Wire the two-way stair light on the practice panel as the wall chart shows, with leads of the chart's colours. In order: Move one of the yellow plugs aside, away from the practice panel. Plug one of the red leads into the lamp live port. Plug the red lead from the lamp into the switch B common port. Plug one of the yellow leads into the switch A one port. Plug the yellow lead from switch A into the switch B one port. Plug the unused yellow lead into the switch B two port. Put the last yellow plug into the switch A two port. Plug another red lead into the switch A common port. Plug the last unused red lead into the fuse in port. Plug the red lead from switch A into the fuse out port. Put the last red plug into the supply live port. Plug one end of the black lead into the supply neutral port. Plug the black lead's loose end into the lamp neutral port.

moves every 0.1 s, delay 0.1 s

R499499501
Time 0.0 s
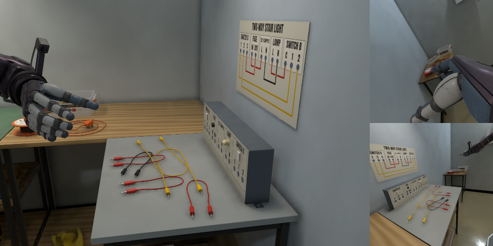C519 R461537367594531489491492401081t513490603i518589604m503590605r489590602l476588586e373500361

R499499501m500499500
Ri498500500m500484499r500491501l500498501
Ri496500500m500463488r500464495l502480506
Ri496500500m501452468r502446473l505455497
Ri497500500m502463463r502456456l506448473
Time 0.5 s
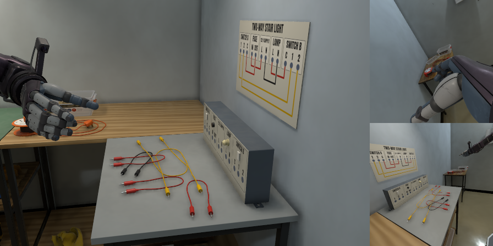C519 R461537367594531489491492401074t513490603i515589604m503563600r489567602l477576590e373500361

Rm502483472l504466460
hold
Rm500499494l500500487
Rm500500496r500500498l501500498
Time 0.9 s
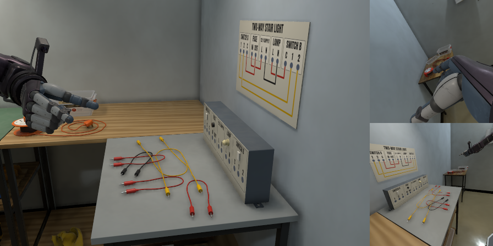C519 R461537367594531489491492401061t513489603i513589604m505536566r491534560l482533553e373500361

Rr500500498l500500498 B501500503
B505502510
Rr500500498 B510504519
Rr500500498 B515506529
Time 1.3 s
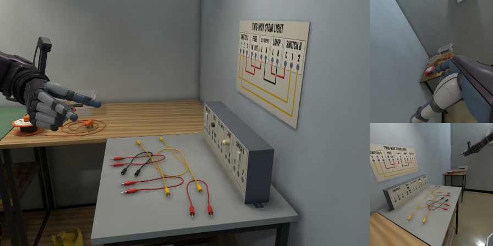C519 R463537371595531491493493401061t513489603i513589604m505536563r491533558l482533551e374500362

B520507539
B524509548
B528511554
B531513561
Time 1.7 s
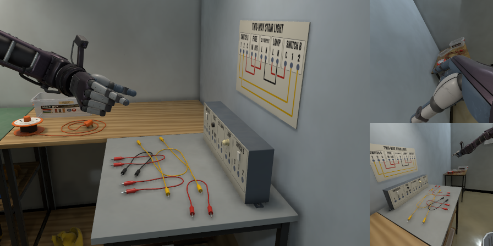C519 R478537394595531503505492400061t513489603i513589604m505536563r491533556l482533550e389500373

B534514568
B536516573
B537517576
B539517579
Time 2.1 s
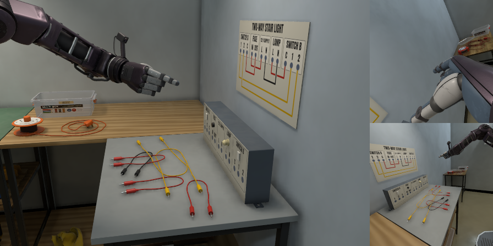C519 R496537438592531522526492404061t513489603i513589604m505536563r491533556l482533550e412500398

B540517580
B540517580
B540518581
B539517578
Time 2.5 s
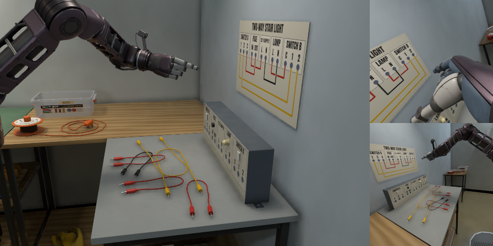C519 R504537491584531544548492413061t513489603i513589604m505536563r491533556l482533550e433500432

B537516574
B535515571
B532513564
B529512558
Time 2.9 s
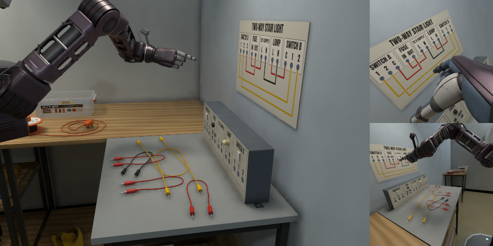C519 R500537541573531561566492425061t513489603i513589604m505536563r491533556l482533550e444500468

B525510550
B521508542
B516506533
B512505523
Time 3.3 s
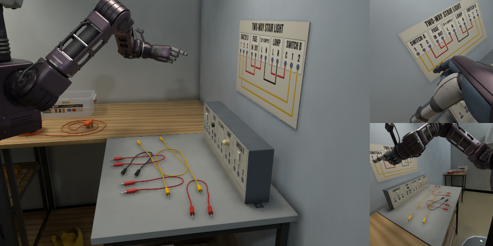C519 R492537572563531571576492436061t513489603i513589604m505536563r491533556l482533550e447500494

B507503514
hold
hold
hold
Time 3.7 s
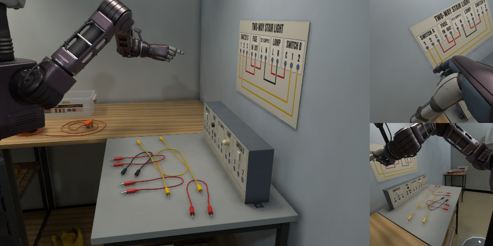C519 R489537580561531573578492438061t513489603i513589604m505536563r491533556l482533550e447500502

hold
hold
hold
hold
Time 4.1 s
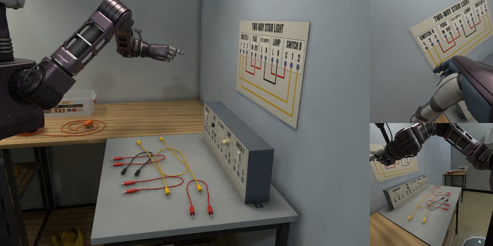C519 R489537579561531573578492438061t513489603i513589604m505536563r491533556l482533550e447500502

hold
R499501496499499500500t500507501i500493501
R500504491498499501500t500511498i500489497
R502509482497498503500t500512495i500487493
R504513473495496504500t500512489i500487487
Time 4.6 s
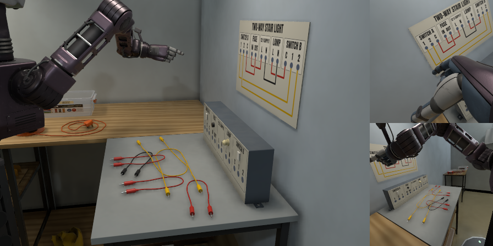C519 R489538578560532573579492439051t513495604i513582605m505536563r491533556l482533550e447500500

R505518463493494506500t500511488i500490489e520503460
R507522456492493507500t500511492i500490494e527511449
R508525451491493507500t501511495i501490498e531521441
R509527449489493507500t501510499i501495500e531531435
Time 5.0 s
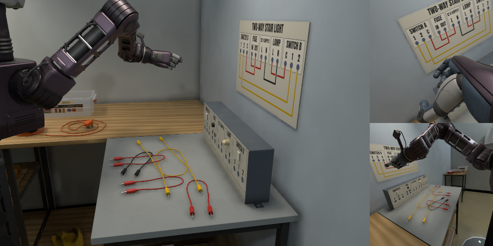C519 R492547561550545574585493447027t513512592i513565592m505536563r491533556l482533550e459504479

R508527449489492507500t501504499i501495500e526539433
R508527449489492507500t500501500i500496500e520548432
R508526449489492506500e513556432
R509527448488492506500t500501500i500498500e506568434
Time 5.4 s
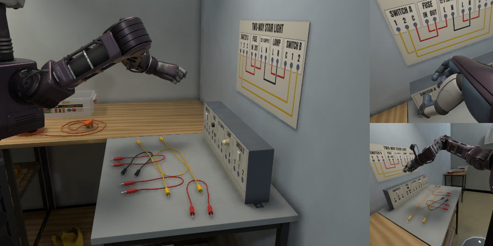C519 R496557543538559571590494457017t514518591i514559592m505536563r491533556l482533550e467517458

R509528449488492506500t500503500e498578442
R509528450488492505500t500504499i501496499m500500499r500500499l500500499e489580449
R509528450488492505500t500502500i500500499m499500500e480570456
R508528449488492504500t500503499i500497499m500500499e472555460
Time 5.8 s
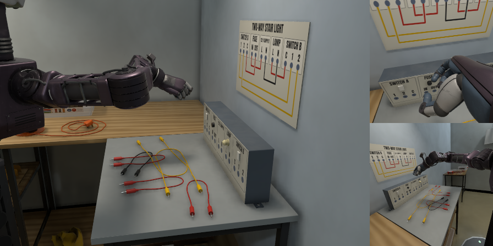C519 R500569521525573564595495469014t514520591i514557591m505536562r491533556l482533550e467547433

R509528448487493504500t500501500i499502500m500500501l501500500e469537463
R509527448487492503500e467524466
R509527449487492503500t500499501e468511469
R509527450487492503500i500501501e470501472
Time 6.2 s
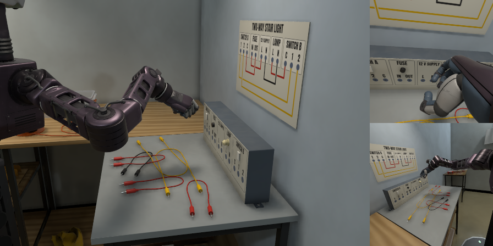C519 R503581499513584553598497480012t514522590i514556591m505536563r491533555l482533550e455564418

R509527450487492502500t500499500e472500477
R510526450487491502500e474503481
R509527450487491502500
R509528451487492501500
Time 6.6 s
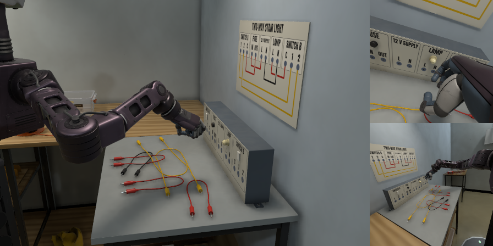C519 R507592478505592538600498493013t514522590i514558592m505536563r491533555l482533550e443565408

R508527455486492500500
R507527459486491500500e490498494
R506528467486491500500e495499497
R505527476487491500500e499498499
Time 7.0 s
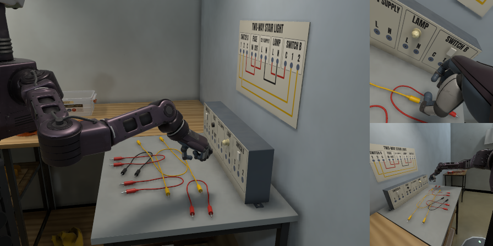C519 R511604457500598520600498506013t514521590i514558592m505536563r491533555l482533550e436565403

R503522487488493500500e503497501
R501518494490494499500e504498502
R500512499493496499500
R499507501496497499500
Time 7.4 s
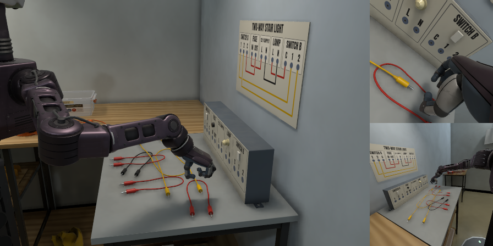C519 R513614449500600504599500517013t514521590i514558592m505536563r491533555l482533550e436564403

R499504501
hold
hold
hold
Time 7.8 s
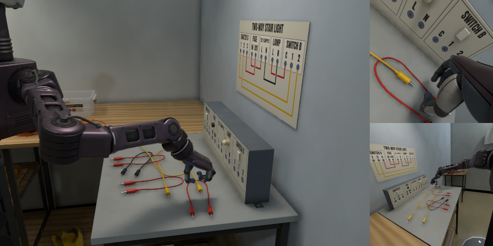C519 R513616449500600500598500519013t514521590i514558592m505536563r491533555l482533550e436564403

hold
R500499502
R499499503
hold
R499499501
hold
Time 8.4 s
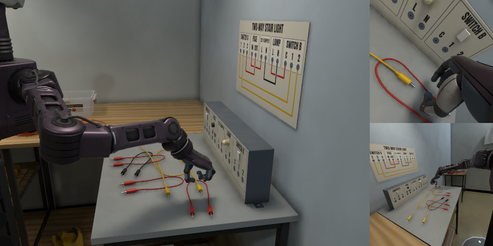C519 R513616450500600500598500519013t514521590i514558592m505536563r491533555l482533550e437563403

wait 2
R500502505
R500506510
R501513517499500500500
R502518523
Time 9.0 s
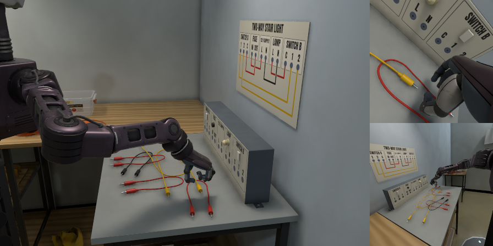C519 R513618452500600500598500519013t514521590i514558592m505536563r491533555l482533550e438563404

R502519524e517504512
R501517521
R500513514
R499507507
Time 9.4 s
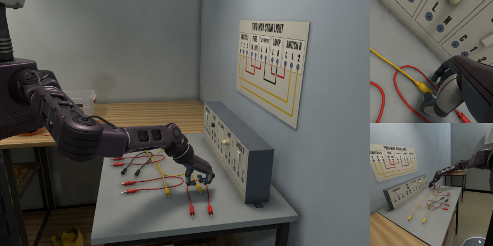C519 R513625461500600500598500519013t514521590i514558592m505536563r491533555l482533550e444564408

R499503503500500501500
hold
hold
hold
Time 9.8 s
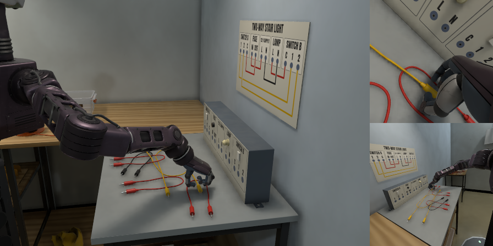C519 R513627462499600500598501519013t514521590i514558592m505536563r491533555l482533550e446564410

hold
R499501500
R499502500
R499503501
R500503501
R500503501
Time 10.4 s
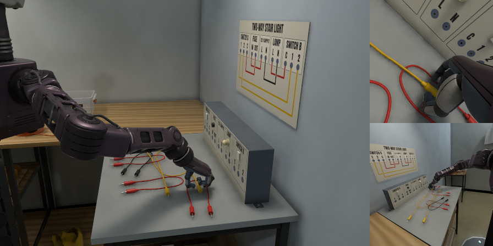C519 R513628461499600500598501519013t514521590i514558592m505536563r491533555l482533550e446564410

R499503501
R499503501
R499503501
R500503501
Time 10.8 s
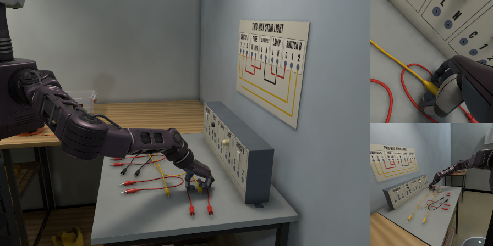C519 R513629461499600500598501519013t514521590i514558592m505536563r491533555l482533550e446564410

R500504501
R499499501
hold
hold
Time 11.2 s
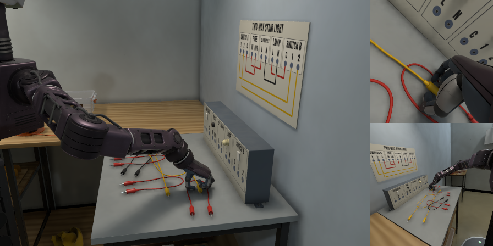C519 R513629461500600500598501519013t514521590i514557592m505536563r491533555l482533550e446564410

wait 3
R500500500t501505500i501495500
R500499500
Ri500495500
Rt500502500i500495500
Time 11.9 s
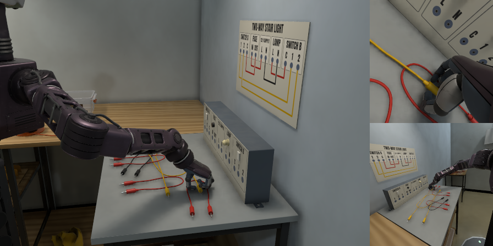C519 R513629461499600500598501519009t514524590i515554592m505536563r491533555l482533550e446564410

Ri500495500
Rt500501500i501495500
Rt500502500i500499500
Rt500504498i501494497m500500499
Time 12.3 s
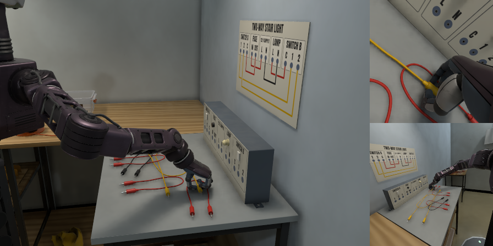C519 R513629461499600500598501519004t515526591i515550592m505536563r491533555l482533550e446564410

R499498500t501511494i502489492m500500497r500500498l500500498
R499495500t502516491i504484489
R499491501m500500497r500500497l501500498
R499488501t502516492i503484490m500500497l501500498
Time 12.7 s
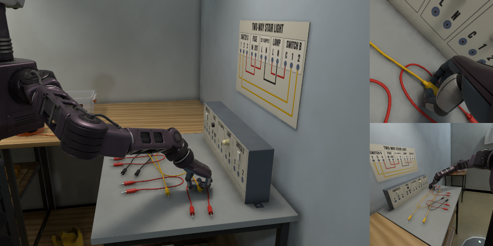C519 R513628461499600500598501519002t515528589i515548591m505536560r492533554l482533548e446564410

R500485501r500500498
R500484501t502515492m500500497r500500498l500500498
R499485501r500500498l500500498
R499488501
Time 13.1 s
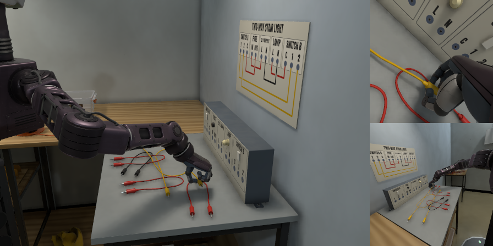C519 R513623461499600500598501519001t515529589i516548592m505536557r492533551l483533546e445563409

R500493501m500500498r500500498l500501498
hold
hold
Ri503484489m500501498r500501499l500501499
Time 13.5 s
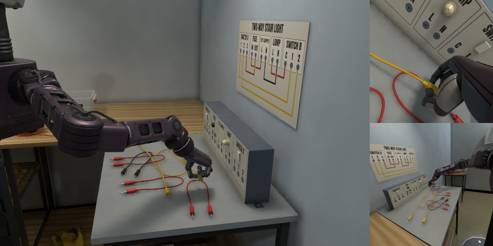C519 R513620461499600500598501519001t515529589i516548592m505537555r492533549l482534544e445562409

hold
hold
Re502491500
Rr500501499e505481501
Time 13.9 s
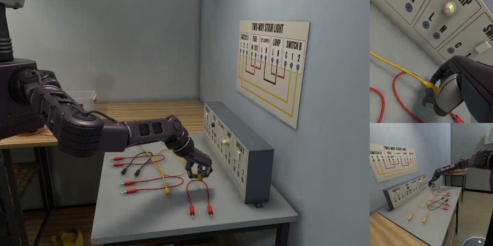C519 R513620461499600500598501519002t515529589i515548592m505537553r492534548l482535543e445562409

Re506478502
Re507478503
Re507480504
hold
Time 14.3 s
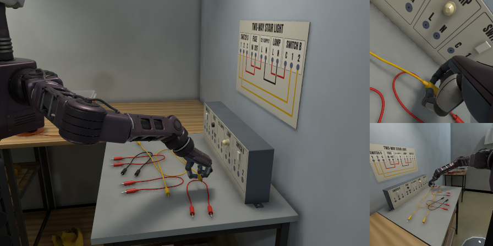C519 R513620461499600500598501519002t515529589i515548592m505538553r492535547l482535543e447554409

hold
Rt503515492r499501499l500501500
hold
hold
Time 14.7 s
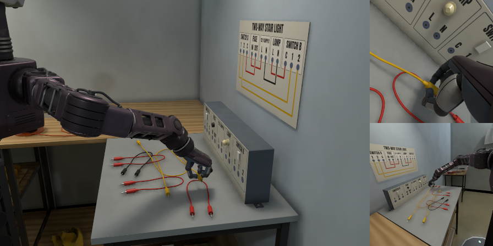C519 R513620461499600500598501519002t515529589i515548592m505538553r492535547l482535543e448551410

hold
R498499499500497499500
R496500497500494500500
R493500494500490500500e511445516
